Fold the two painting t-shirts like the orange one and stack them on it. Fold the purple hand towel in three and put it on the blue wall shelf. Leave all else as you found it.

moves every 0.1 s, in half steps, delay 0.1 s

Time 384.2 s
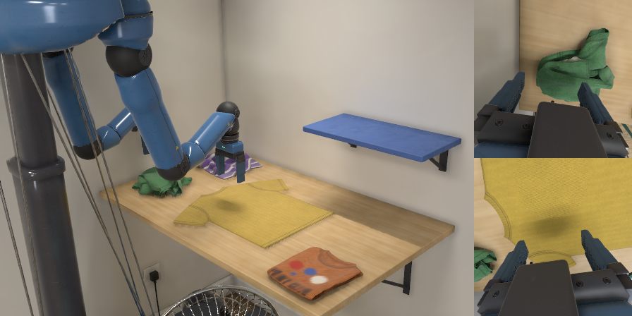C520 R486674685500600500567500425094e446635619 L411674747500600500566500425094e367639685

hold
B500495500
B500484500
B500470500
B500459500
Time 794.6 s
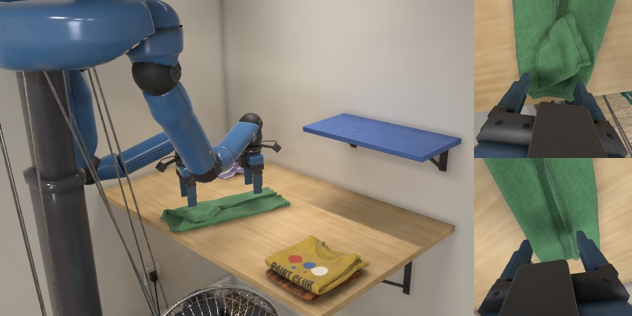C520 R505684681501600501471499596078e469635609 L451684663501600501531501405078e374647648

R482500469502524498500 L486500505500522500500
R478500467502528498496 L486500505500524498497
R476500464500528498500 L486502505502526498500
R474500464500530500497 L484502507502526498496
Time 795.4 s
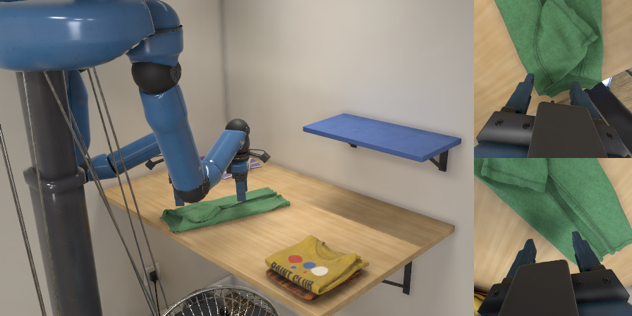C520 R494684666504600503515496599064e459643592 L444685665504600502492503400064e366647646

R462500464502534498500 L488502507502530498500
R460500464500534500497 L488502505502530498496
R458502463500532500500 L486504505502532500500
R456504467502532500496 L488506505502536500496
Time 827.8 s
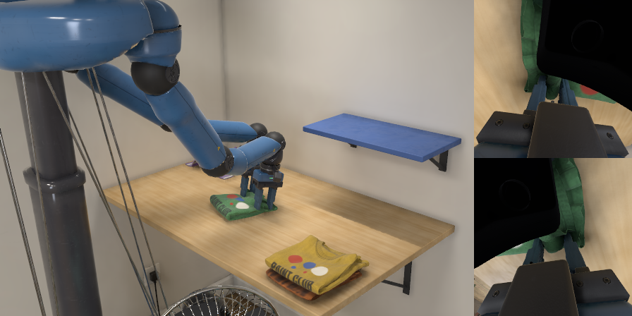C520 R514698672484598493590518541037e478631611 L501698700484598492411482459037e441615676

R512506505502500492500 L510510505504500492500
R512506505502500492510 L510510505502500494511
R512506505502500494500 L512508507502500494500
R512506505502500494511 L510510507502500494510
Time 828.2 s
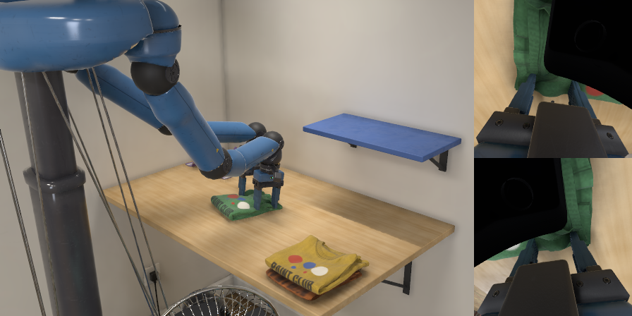C520 R516698673489599495590512541057e477631611 L503698701489599494410488459058e439618675

R512506505502500494500 L510508505502500496500
R512506505500500496508 L508508504502500496509
R512504505500500496500 L508508504
R510506505 L508508504
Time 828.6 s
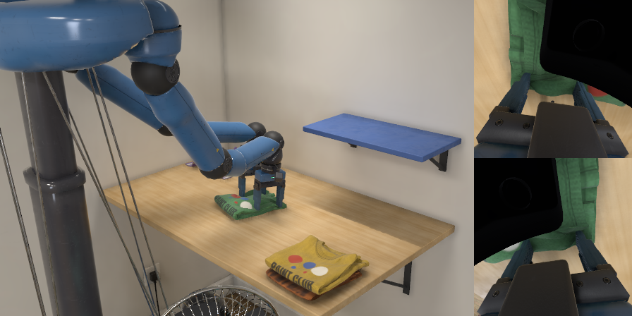C520 R518698674492600496591509541076e478631611 L505698702493600496409492459076e439618675

L504506504500500500500
L502506502
hold
R502502500 L500504500
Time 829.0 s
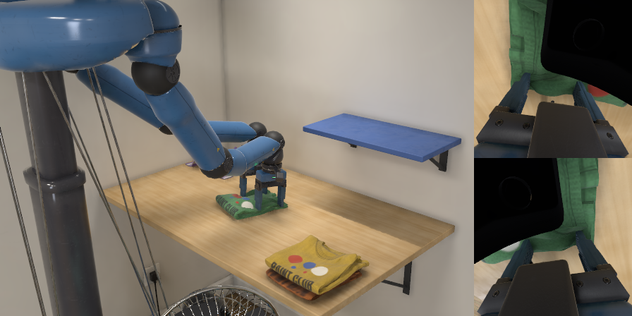C520 R519698674493600497591508541076e478631611 L506698702493600496409492459076e440617675

R502490500500500498500 L498492500502500500500
R502476500 L498478500502500498500
R498464500502500498500 L498466500
R494456498502500496490 L496458498502500496490
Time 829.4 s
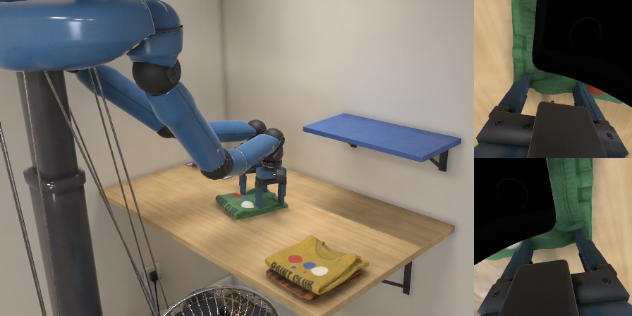C520 R519694675494600497591507541076e477632610 L506694702494600497409493459076e437620674

R484454493502500492492 L486454493502500492492
R473454490505500490484 L473454488505500490483
R459464481505500490500 L459462483505500490500
R451474477505500490490 L449474477505500490484
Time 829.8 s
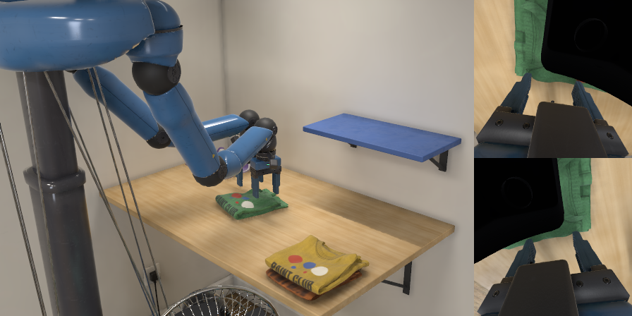C520 R513684672501600501591499541066e471637605 L501684700501600500409501458060e427630669

R447486475503500490500 L445486475505500490500
R445496475502500492485 L445496475502500492496
R445502477502500494500 L445502475502500494500
R445502477502500494497 L445502475502500494497
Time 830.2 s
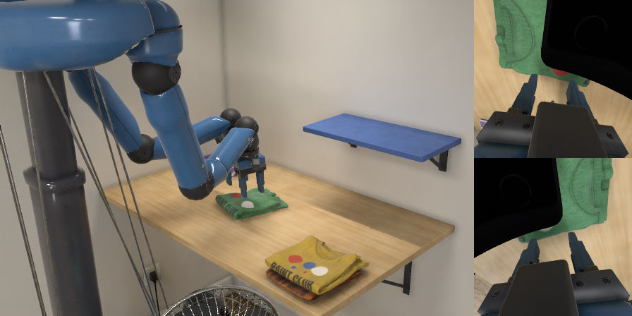C520 R503682667507600503591493541052e464641598 L491682695507600502409507458052e415637665

R447502475502500494500 L445502475502500494500
R447504475502500494500 L447502475502500494497
R451504477502500494500 L449504477502500496500
R455504481502500494496 L453504479502500496500
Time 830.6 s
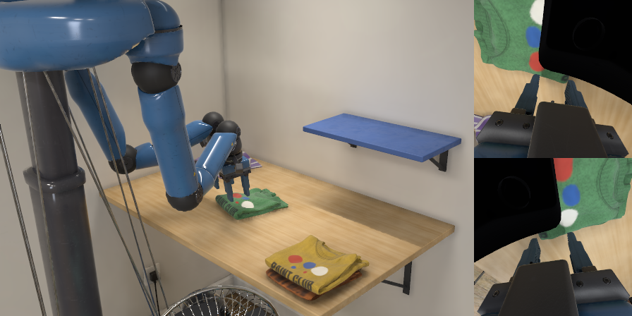C520 R490683661512599505590487541049e455645586 L478683689512599505410513459046e398644658

R461504484 L461504484502500496500
R469502486500498498500 L471504488
R482502493 L484502493
R494502498500500500500 L496500498500500500500
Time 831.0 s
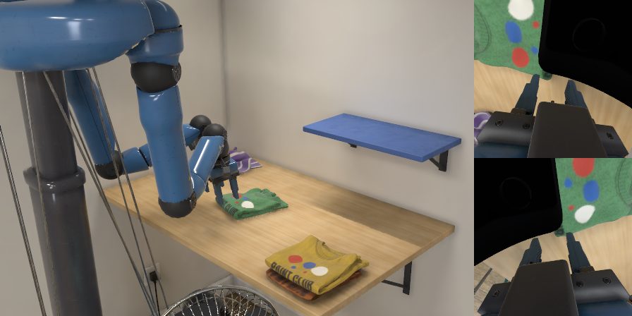C520 R483683658515599506590484542045e452646581 L471683686514599506410515459046e391646655

hold
L500500500
R502500500 L500500500
R510504501502498498500 L508506500502498498500
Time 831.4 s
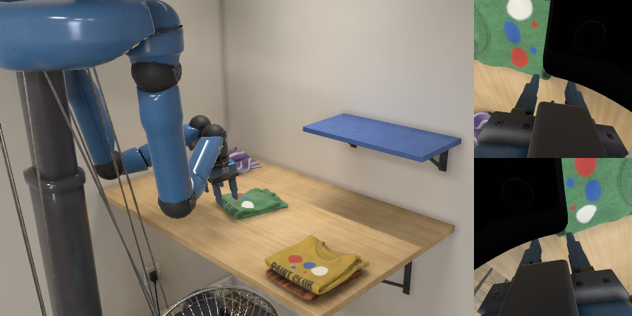C520 R484683658514599506590484541045e452646581 L471683686514599506410515459046e391646655

R520510503 L518512501502496496497
R526518504502496496500 L522520501502496494500
R530522506502494494497 L524524503502496494500
R524528503502496494500 L518530503502496496500
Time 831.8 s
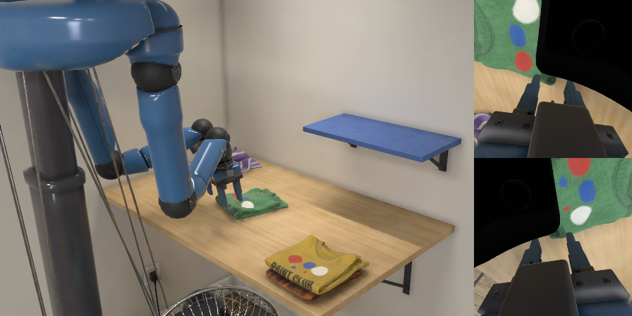C520 R488686659516598508588482543045e453646581 L475687687517598508412518457043e392646655

R516532505502498496500 L514532503502496496500
R508536502 L508534502
R504534502 L504532502500500498497
R502532502 L502530500
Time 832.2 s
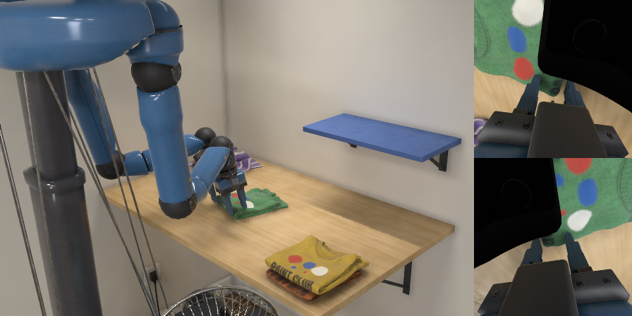C520 R491695660518598509587480544042e453646580 L478695687518598509413521455040e392646655

R502526500 L500524500
R500514500500500500497 L500512500
L500504500
R500500500
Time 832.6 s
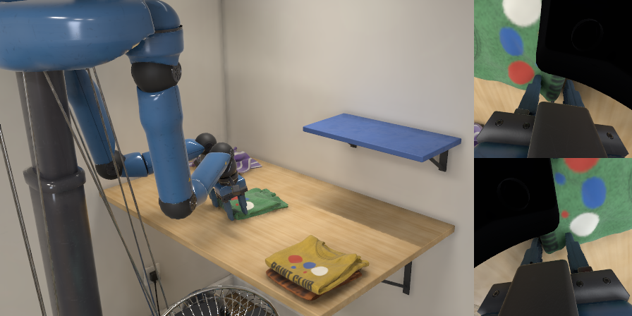C520 R492698660518598509587479544042e453646580 L478698687519598509413521455040e392646654

L500500500500500500494
R500500500500500500493
R500498500
hold
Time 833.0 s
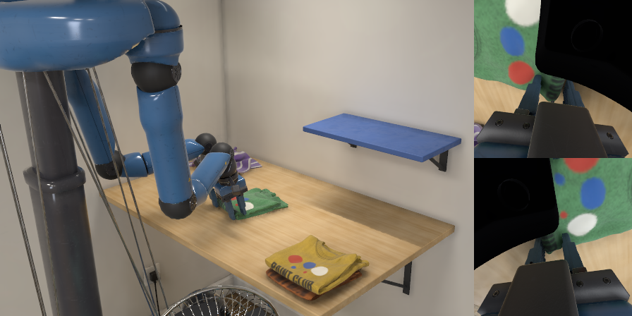C520 R492698660518598509587479544032e453646580 L478698687519598509413521455040e392646654

R500500500 L500500500
hold
R500500500500500500495 L500500500500500500492
hold
R502500500 L500500500
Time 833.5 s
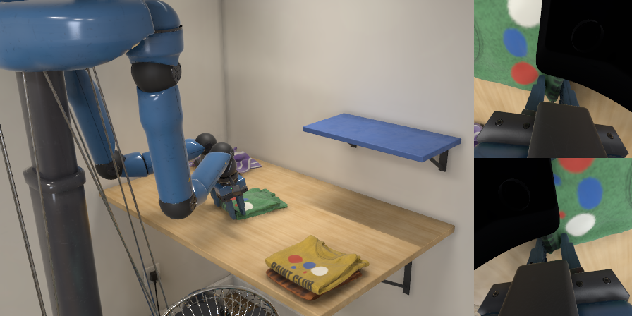C520 R492698660518598509587479544028e453646580 L478698687519598509413521455027e392646654

hold
R500500500
R500500500500500500494 L500500500500500502495
hold
hold
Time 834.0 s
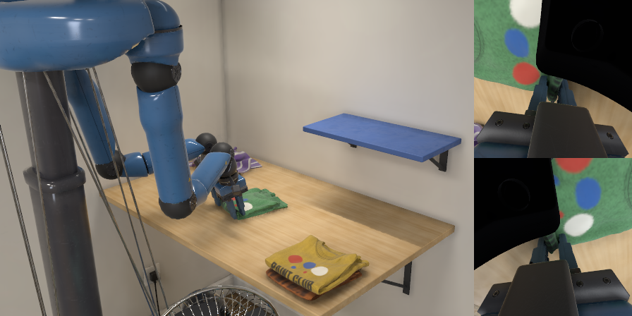C520 R492698660518598509587479544022e453646580 L478698687518598509413521455022e392646655

R500500500500500500494 L500500500500500500493
hold
R500500500500500500494 L500502500500500500494
hold
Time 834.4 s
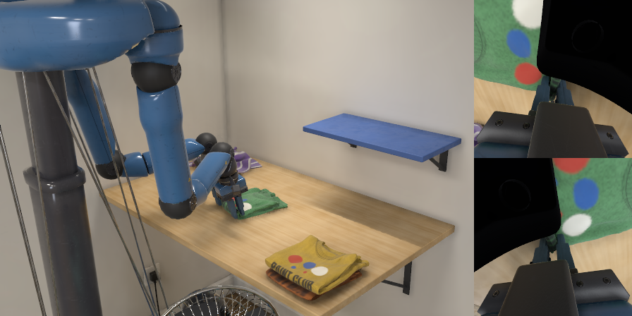C520 R492698660518598509587479544012e453646580 L478698687518598510413521455012e392646655

R502502500 L502502502500500500494
R502502500500500500494 L502502502500500500495
R502502500500500500494
hold
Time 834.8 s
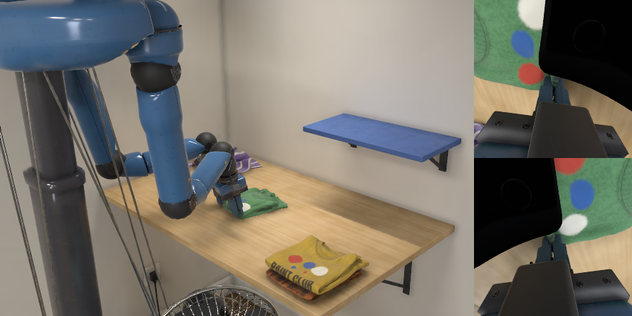C520 R492697660519598510587479544008e453646580 L478698688519598510413521455008e392646655

hold
R500506500
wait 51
R502494500 L502494500
R504484500 L502484500
R504476502500500498500 L504476502
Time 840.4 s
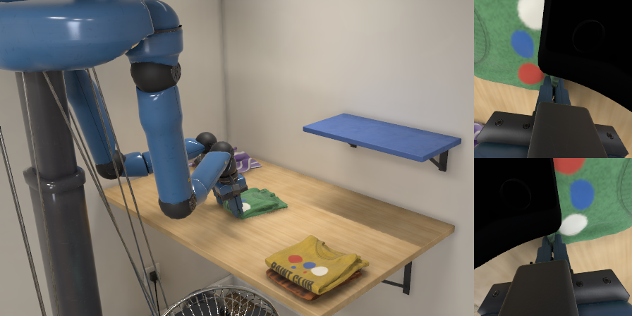C520 R492696661519598510587479544008e453646581 L478696688519598510413521455008e393646655

R504466502 L506468504500500498500
R506460502 L506462504
R508458504500500498500 L506460502500500498500
R510456505502498496500 L510456505502498498500
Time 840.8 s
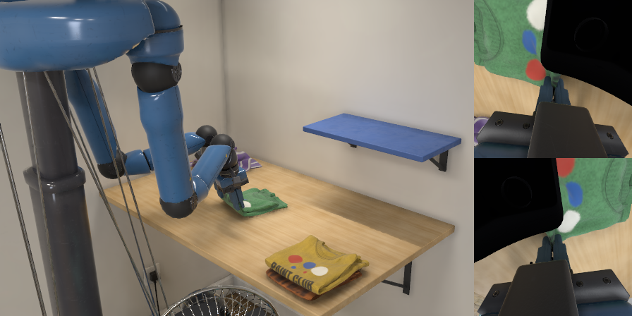C520 R493689661520598510587478544008e454646582 L480689688520598510413522455008e394645655

R514452507502496496500 L512454507502496496500
R517450509502494496500 L514450507502496494500
R519448511502494496500 L513448509504496496500
R521448511502496494500 L515448509504494496500
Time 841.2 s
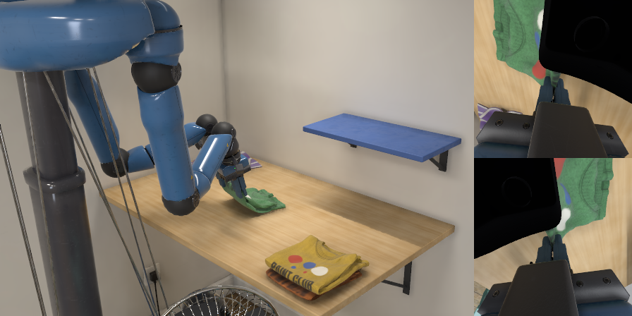C520 R497678663522597513585475547008e455645586 L482679690523597512415526454008e397645657

R523448511504494494500 L518448507502494494500
R528450508504492494500 L520448503502492494500
R532452502502490494500 L522450499504490494500
R536452498502488494500 L528450494504488494500
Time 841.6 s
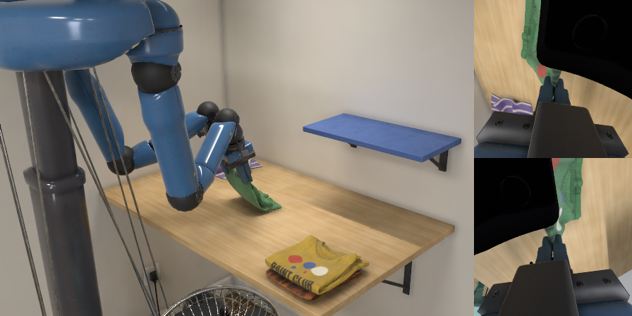C520 R502667665525595516581470550008e458644590 L486667691525595516419530450008e403643658

R541456492502488494500 L533454486502488494500
R543460491502488494500 L535456480502488494500
R541464488502488494500 L531462478502486494500
R539470486500488494500 L528468476502486494500
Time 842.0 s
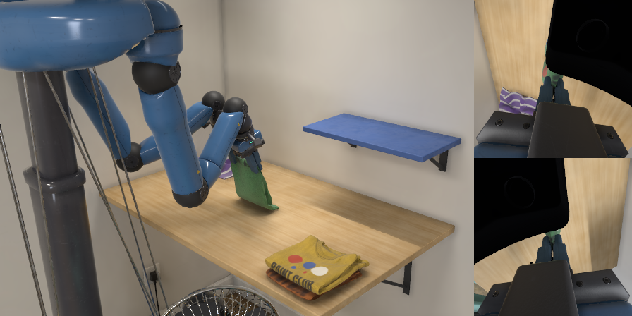C520 R511658664527594521575466557008e462643592 L493657688528594520425534443008e410641657

R537474486500486494500 L524474475500486494500
R535476486500484494500 L522478475498486496500
R533480484498486494500 L522482475498486496500
R531486484498488494500 L520486475498486496500
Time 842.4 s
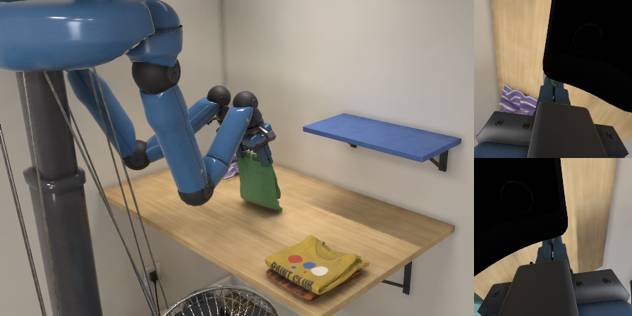C520 R519652660529593524567463565008e465642592 L499652682529593524433537435008e415639656

R529488486498488496500 L517486477498488496500
R525488487500490496500 L515490479500490496500
R519492489500492496500 L511494483500492498500
R510496493 L507496490
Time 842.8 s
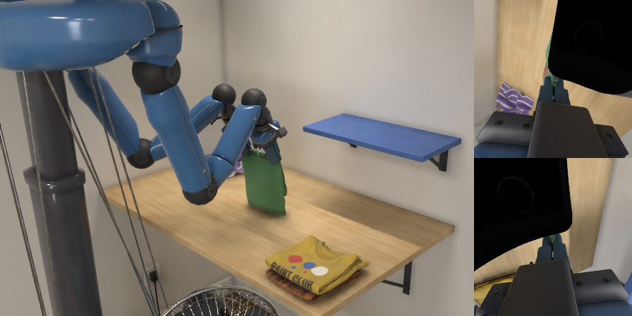C520 R525649657529592526560461570008e467642592 L502650677529592526440538430008e418637654

hold
hold
hold
hold
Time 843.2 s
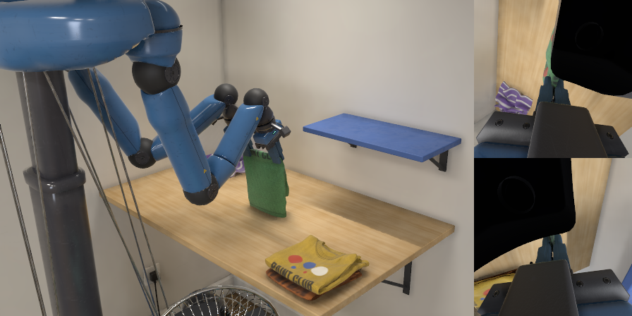C520 R526649657530592526559461571008e468642592 L503649677529592526441538429008e418637654

hold
L498498500
hold
hold
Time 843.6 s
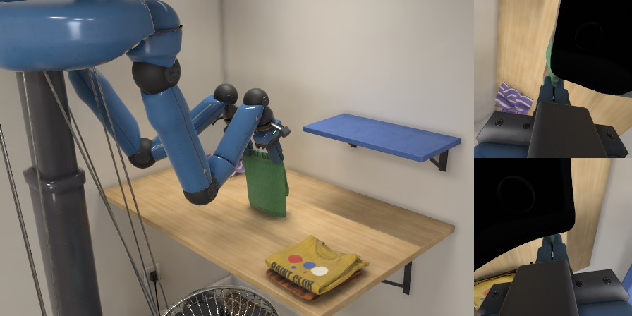C520 R526649657530592526559461571008e468642592 L503649677529592526441538429008e418637654

hold
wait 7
R500496500 L498496500
R500484500e502484500 L498484500e498486500
R500468500500498500500e500466500 L500466500e498468500
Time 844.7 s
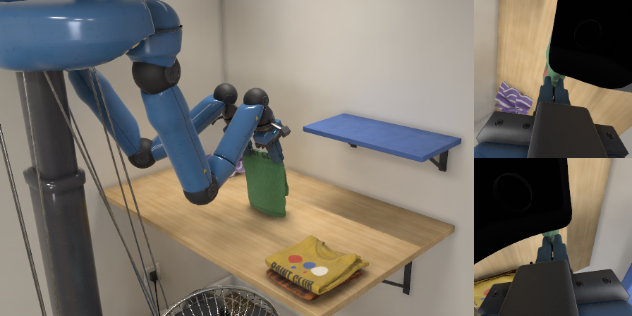C520 R526648657530592526559461571008e468641592 L503648677529592526441538429008e418636654

R498454500e502456502 L500454500e500456500
R498446500e504456504 L498448500e504456500
R500450500e504458504 L498450500e502458500
R500460500e500460500 L500458500e500460500
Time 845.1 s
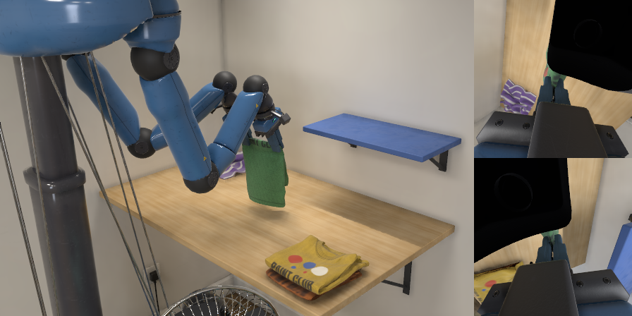C520 R526637657529592526559461571008e468631593 L503637677529592526441538429008e419626654

R500464498e498460498 L500462500e498460500
R500468498e496460496 L500468500e494462500
R500480500e496470496 L500480500e492472500
hold
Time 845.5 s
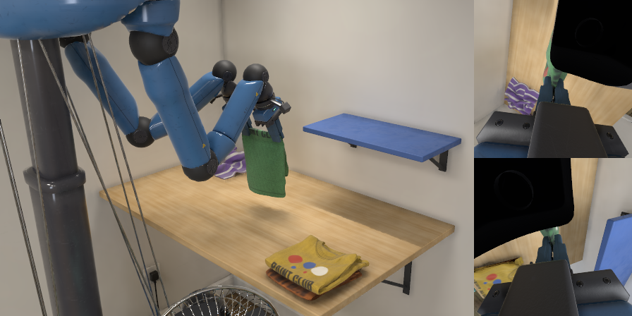C520 R526630657529592526559461571008e468623592 L503630677529592526441538429008e418618654

hold
hold
R500498500 L500498500
hold
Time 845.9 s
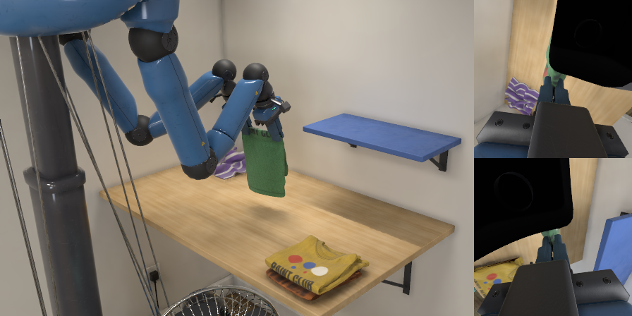C520 R526630657529592526559461571008e468623592 L503630677529592526441538429008e418618654

B500500496
B500500486
B500500472
B500500459
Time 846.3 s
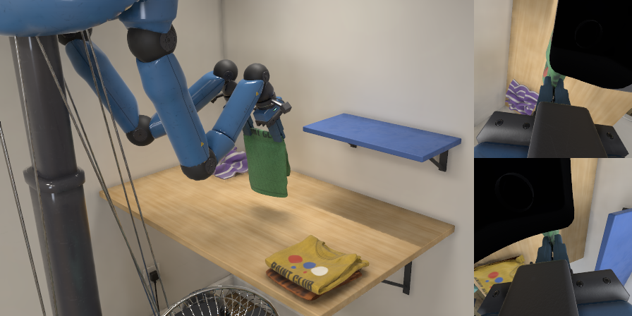C520 R528630651531592525562461568008e467623589 L506630672530592524438538432008e421618653

B500500448
B500500438
B500500432
B500500428
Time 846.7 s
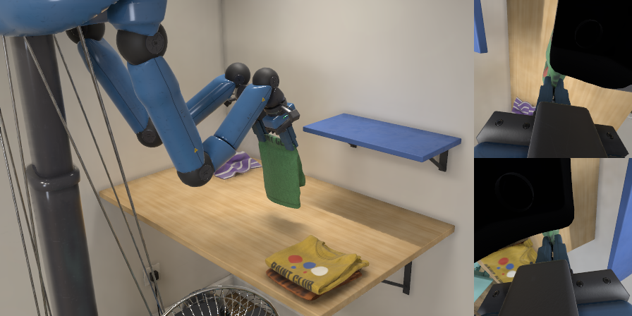C520 R537631627534592519573461556008e465623576 L518631651534592518426538444008e431618648

B500500427
B500500430
B500500434
B500500442
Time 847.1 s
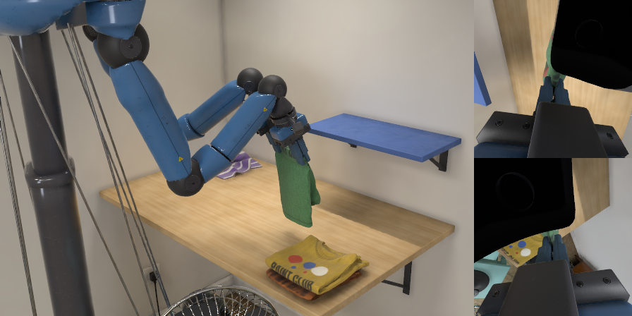C520 R540630596538592511583461539008e459623562 L528630624537592511416538461008e441618639

B500500452
R500498502500502500500 B500500465
B500500478
hold
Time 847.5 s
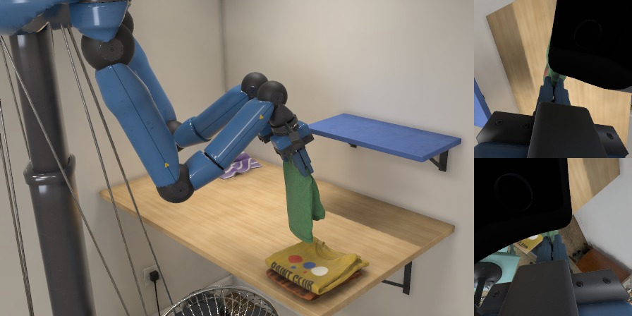C520 R539630580539592507587461529007e455623555 L530630609538592507412538471008e446618634

hold
B500500500
R504500500 L502500500500498500500
R514500497498496500500 L510500497498496500500
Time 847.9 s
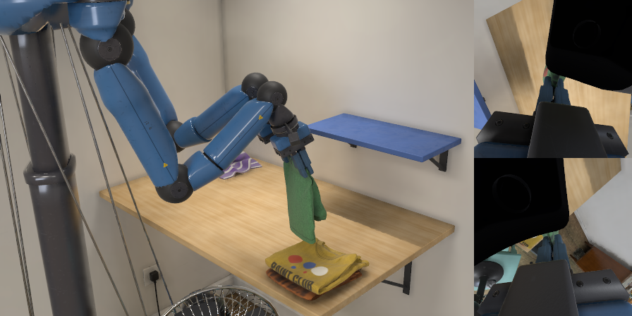C520 R540630580539592506588461529007e455623555 L530631609538592507412538470008e446618634

R524498495496492500500 L518498493496494500500
R534500496494490500500 L525498491496492500500
R540500496494490500500 L529500492494490500500
R544500495494490500500 L531500492492488500500
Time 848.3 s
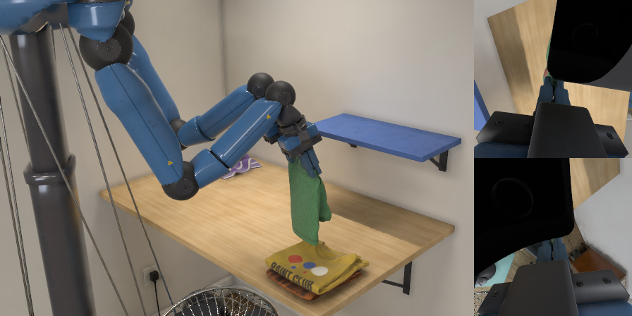C520 R545631579538592506586462536007e459622556 L534630607538592506414537465008e449617633

R548498495494488500500 L533498490492486500500
R550498497492486500500 L535498488492486500500
R550500497492486502500 L537498488494486500500
R550502495492486502500 L537500490494486500500
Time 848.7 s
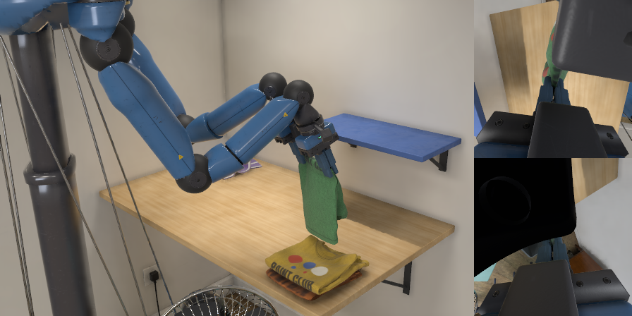C520 R558631578537593504581465547007e470617557 L543631605537593505419535453008e456612631

R550504497494486502500 L537502490494486502500
R548506499494486502500 L533506490494486502500
R544508499494486500500 L531508490494488502500
R540508498496488500500 L529510492494488502500
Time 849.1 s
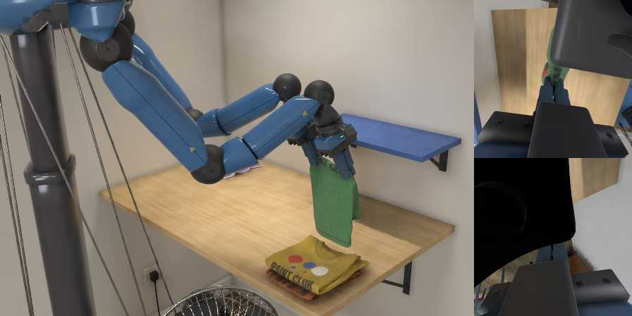C520 R567632578535594504577469556007e476612558 L550632603535593505423532444008e461609629

R534508498496490502500 L524508493494490500500
R528508500496492500500 L518508495496492500500
R518506499498494500500 L514506495498494500500
R508502498 L506502498
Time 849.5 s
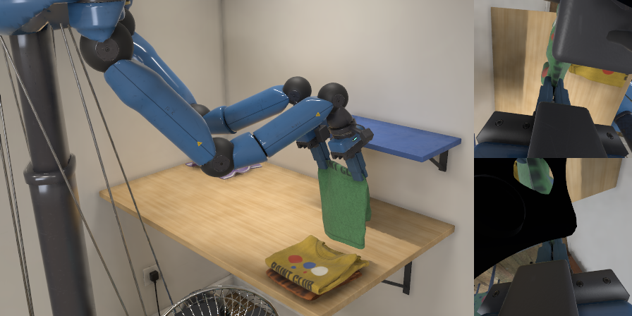C520 R575634578534594504573471562007e482608559 L555634602534594504427529438008e465605628

R502498500
hold
hold
hold
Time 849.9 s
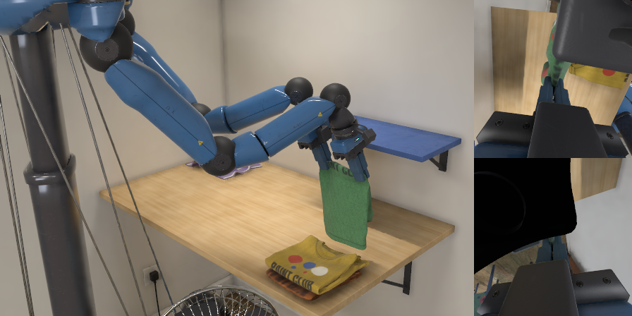C520 R575634578534594504572471563007e483608558 L556634601534594504428529437008e465604628

hold
hold
hold
hold
hold
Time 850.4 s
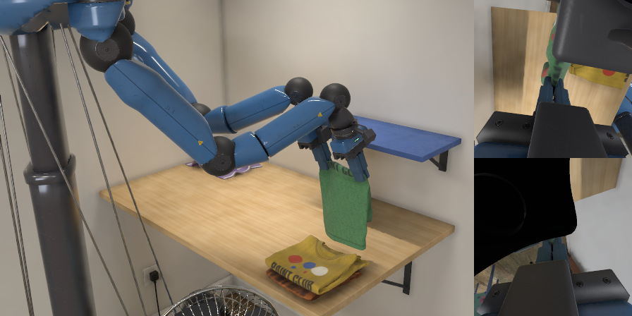C520 R575634578534594504572471563007e483608559 L556634601534594504428529437008e465604628

hold
hold
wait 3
R498508500498496500500 L496506498498498500500
R498518500498494500500 L494514498498494500500
